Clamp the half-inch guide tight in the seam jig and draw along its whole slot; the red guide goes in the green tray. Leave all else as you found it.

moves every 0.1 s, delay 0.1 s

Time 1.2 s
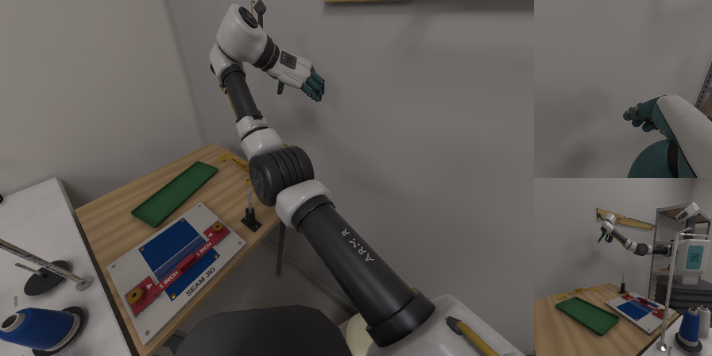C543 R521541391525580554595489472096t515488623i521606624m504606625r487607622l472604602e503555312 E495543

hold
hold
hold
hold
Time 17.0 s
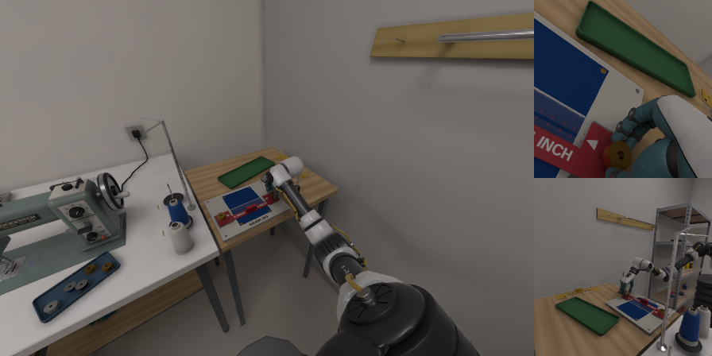C535 R504633411500600500452500588024t515527624i525566625m506565625r490543556l478542550e543611319 E462535

hold
Rt501516496i498491498m500492498
Rt500499500i499500500m501500500
Rt500498500i500502500m500502500
R500498498t500496500i500504500m500504500
Rt500493500i500507500m500507500r500499502l500499501
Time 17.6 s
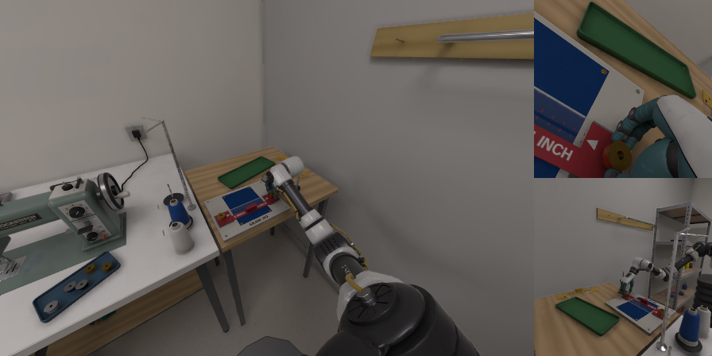C535 R504633411500600500452500588028t515525624i525568626m506567625r490543556l478542550e543611319 E462535

Rt500494500i499507500m500507500r501497503l501498505
Rt500497500i499504500m500504500r500499505l500499504
Rr500499503l500500504
Ri500499500r500501505l501499504
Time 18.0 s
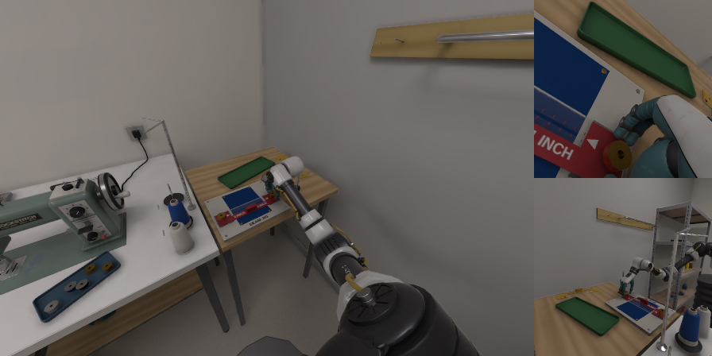C535 R504633411500600500452500588041t515519624i524575626m506574625r490541560l478540555e543611320 E462535

Rr500499505
R498497500r500499505l501499503
R496496504r500500502
R498496510r500500501l500500501
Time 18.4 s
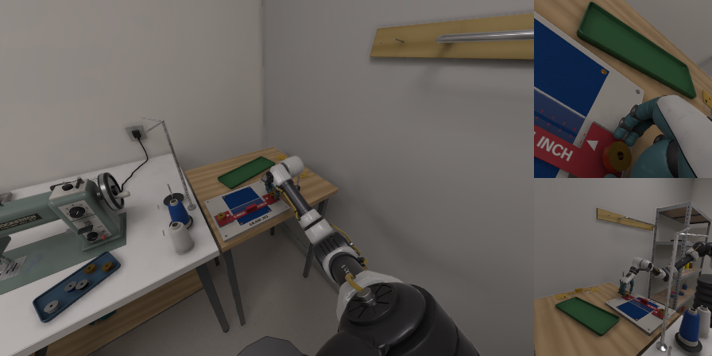C535 R504633412500600500452500588040t515519624i524574626m506574625r490540565l479539559e543611320 E462535

R505497515
R505498519t500502500
R499498522t499506500
R487498518t500508500
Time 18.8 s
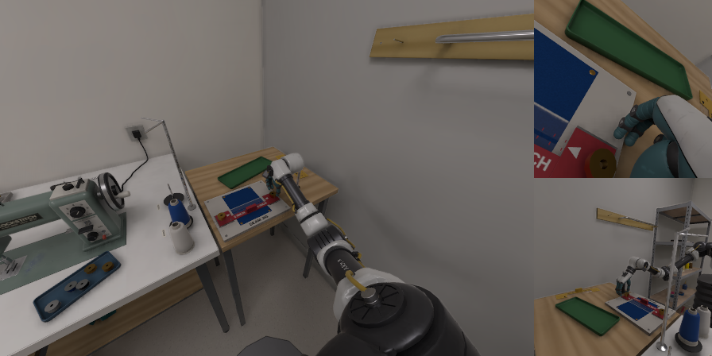C535 R505633418500600500452500588045t514514624i524574626m506574625r490540566l479539559e539608324 E462535

R477497510t502508500
R475497497t503507500
R479498485t505504500
R490499476t505500500
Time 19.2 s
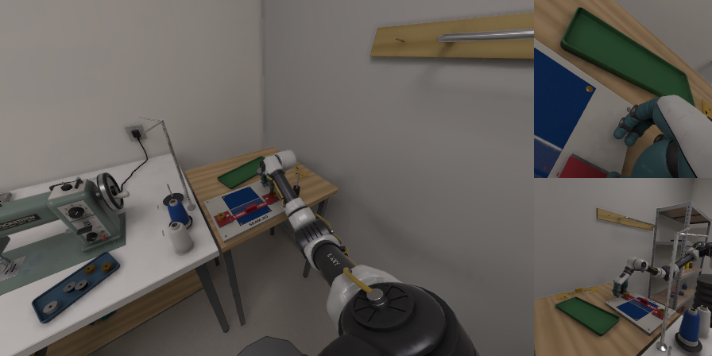C535 R498632421500600500452500588034t512525624i524574626m506574625r490540566l479539559e530605326 E462535

R502499474t505496501
R514498479t502494501
R522499489t500492501
R523499501t497492501
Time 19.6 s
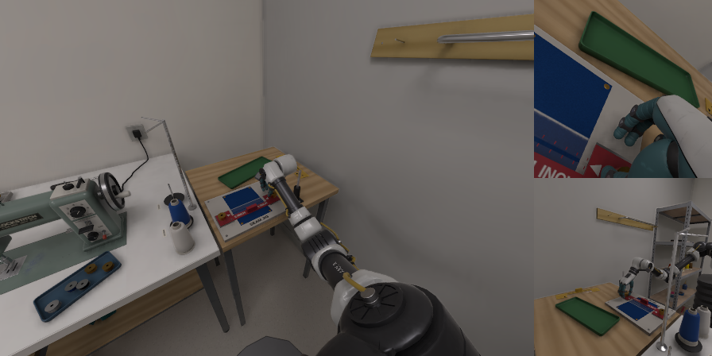C535 R499632413500600500452500588035t520524624i524574626m506574625r490540566l479539559e536610322 E462535

R520499512t494494500
R511498520t492498500
R498497523t493503499
R486497518t495505499
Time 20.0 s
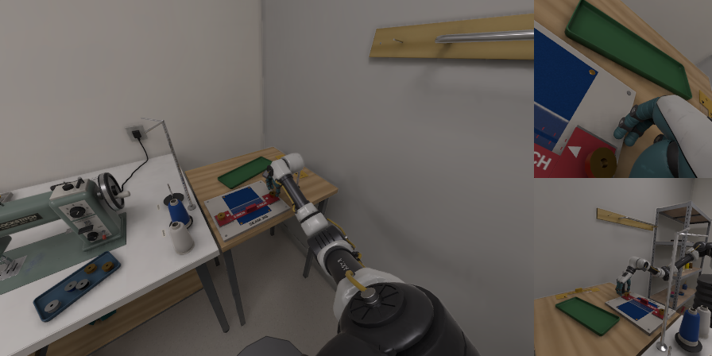C535 R505633418500600500452500588046t516513625i524574626m506574625r490540566l479539559e539608324 E462535

R477497510t498507499
R476497498t502507500
R479497485t505506500
R489498476t508502501
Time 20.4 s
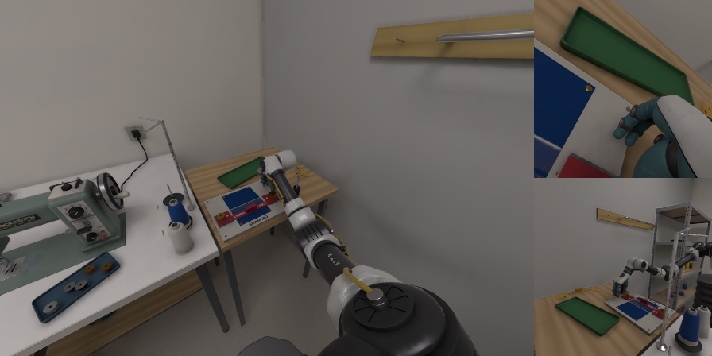C535 R498632421500600500452500587036t508523623i524574626m506574625r490540566l479539559e530605326 E462535

R502499473t508496501
R514500479t506493502
R522499488t502490502
R524499500t498491501
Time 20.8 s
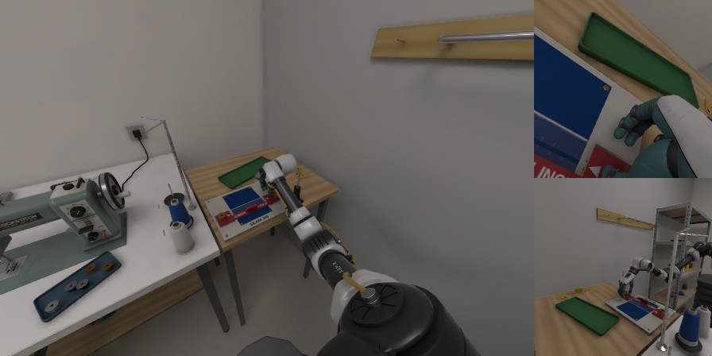C535 R499632414500600501452500588034t520525624i524574626m506574625r490540566l479539559e535610322 E462535

R521499511t494492501
R512499519t492497500
R499499523t492502500
R486498518t495505499
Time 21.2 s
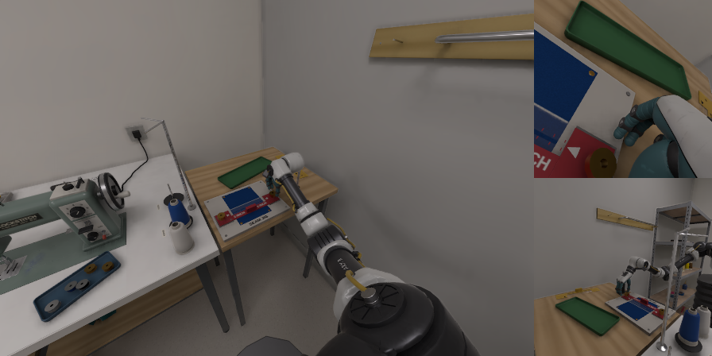C535 R505632418500600500452500588047t516512625i524574626m506574625r490540566l479539559e539607324 E462535

R477498509t497507499
R476497497t502508499
R479498485t506507500
R489498476t509502501
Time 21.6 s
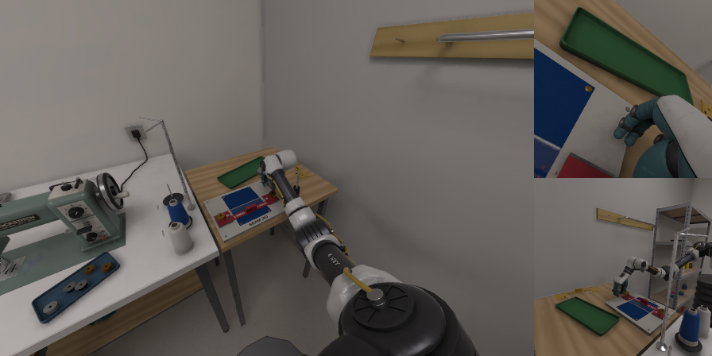C535 R498632421500600500452500587037t507522623i524574626m506574625r490540566l479539559e530604326 E462535

R502499473t509497501
R514500478t506493501
R522499487t502491501
R521499495t498490501
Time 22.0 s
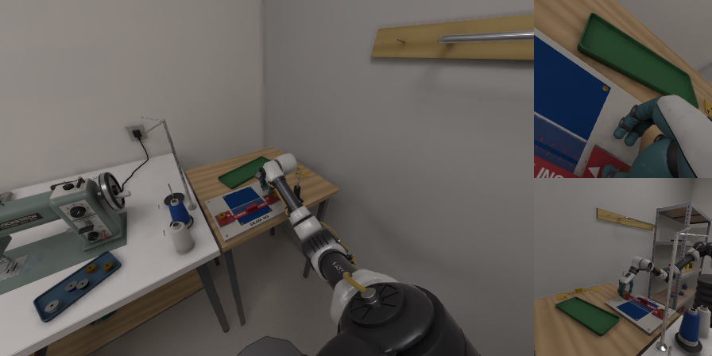C535 R499632414500600501452499588034t520525623i524574626m506574625r490540566l479539559e535610322 E462535

R513499499t494492501
Rt492496501
Rt493499500
Rt496502500
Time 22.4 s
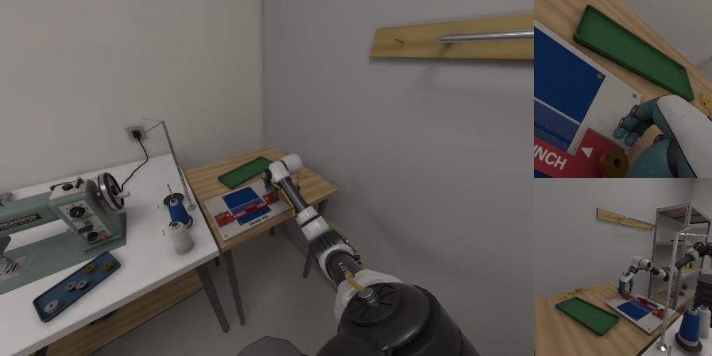C535 R503632413500600500452500588044t516515625i524574626m506574625r490540566l479539559e540610321 E462535

Rt499504500
hold
Rt501505500
R500498498t501505499
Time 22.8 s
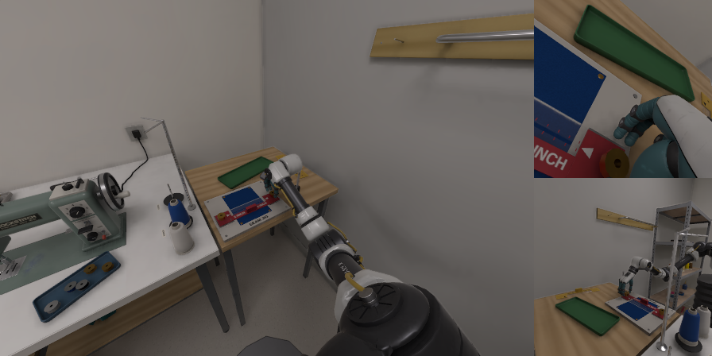C535 R503632413500600500452500588043t514517625i524574626m506574625r490540566l479539559e540610321 E462535

Rt501505499
Rt501505499
hold
Rt501505499
R500497500
R505497507
R508496515t501506500
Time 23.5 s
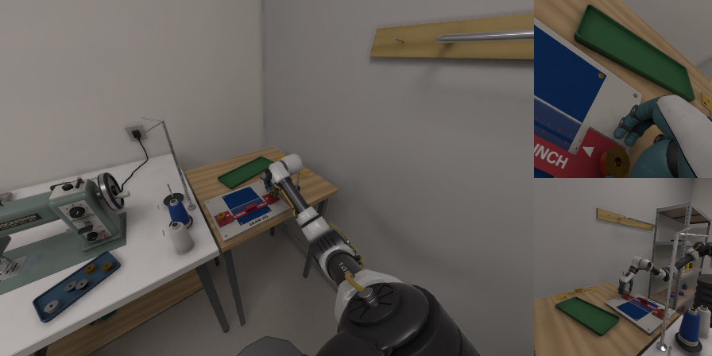C535 R503632413500600500452500588041t515518624i524574626m506574625r490540566l479539559e540610321 E462535

R503496522
R493497522t500509499
R481498515t502509499
R475498505t503507499
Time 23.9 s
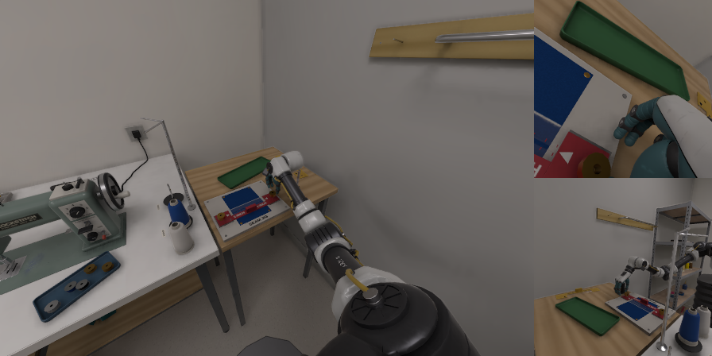C535 R504632420500600500452500588041t513518624i524574626m506574625r490540566l479539559e535605326 E462535

R476498491t504504500
R484498480t504500500
R497498475t502496501
R509498477t500494501
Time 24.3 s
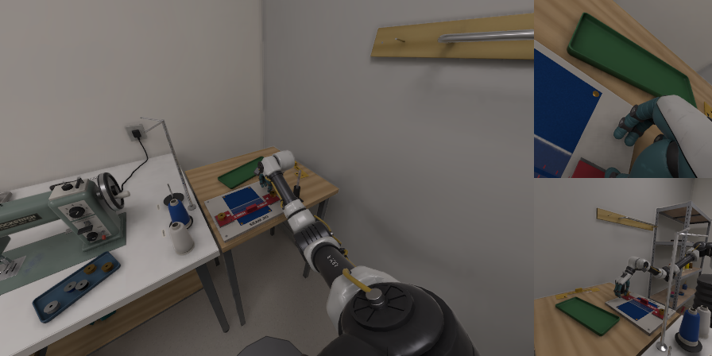C535 R496631419500600500452500588033t516526624i524574626m506574625r490540566l479539559e530607324 E462535

R518499485t498493501
R523499495t496492501
R522499507t495493501
R517499516t492497500
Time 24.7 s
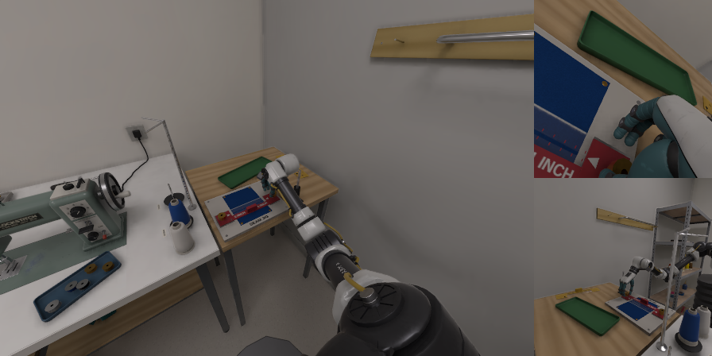C535 R501631413500600500452500588040t521520625i524574626m506574625r490540566l479539559e539610322 E462535

R505498522
R493498522t495503499
R481498513t499503499
R476497503t501503500
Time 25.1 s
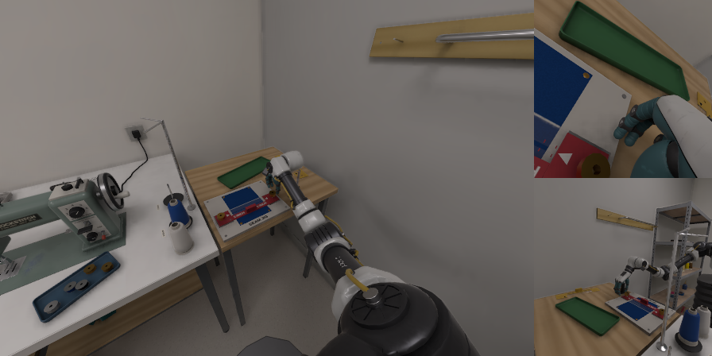C535 R504632420500600500452500588043t512516625i524574626m506574625r490540566l479539559e535605325 E462535

R478498490t503503500
R485499480t506501501
R497500474t506497501
R509500475t504494501
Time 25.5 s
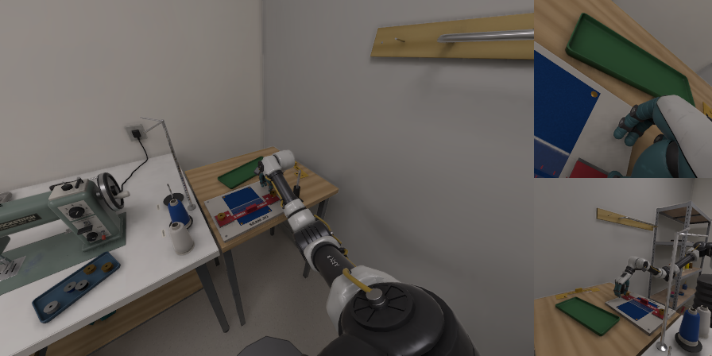C535 R496631419500600500452500588034t513525624i524574626m506574625r490540566l479539559e530606325 E462535

R519500484t501493501
R522499492t499494500
R518500495t497497500
R510501492t496500500
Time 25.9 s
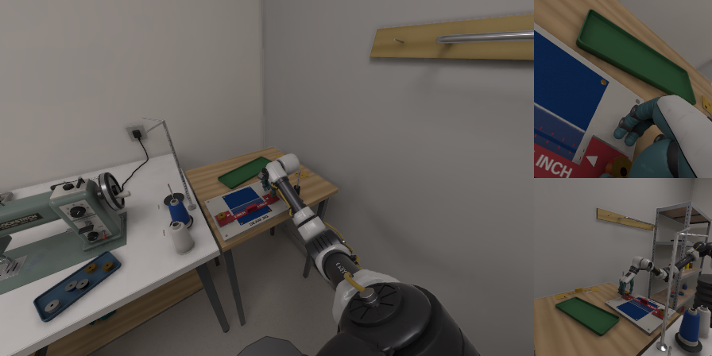C535 R501631413500600501452500588042t518517625i524574626m506574625r490540566l479539559e539610322 E462535

R503500492t498502500
hold
Rt500502500
hold
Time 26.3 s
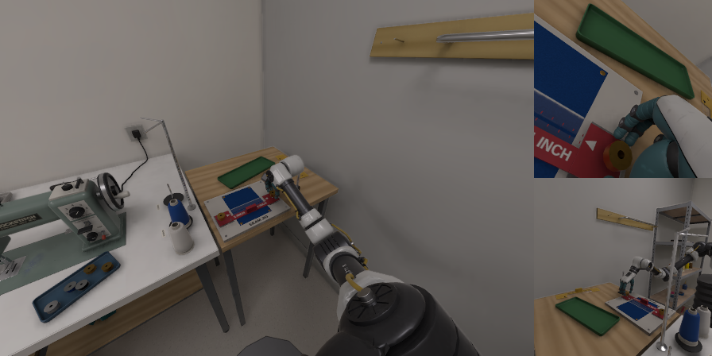C535 R504632411500600500452500588041t515518625i524574626m506574625r490540566l479539559e543611320 E462535

hold
hold
hold
R500498499
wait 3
Rt500506500i500494500m500495500
hold
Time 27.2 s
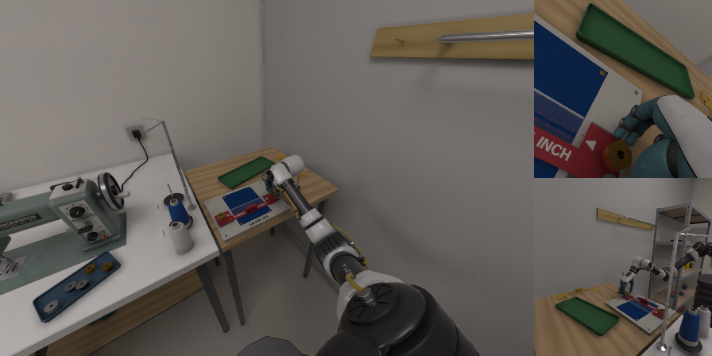C535 R504632411500600500452500588040t515519625i524574626m506574625r490540566l479539559e543610320 E462535

Ri500494500m500495500
Rt500505500i500494500m501495500
Rt500505500i500498500m501495500
Rt500500499m500495500
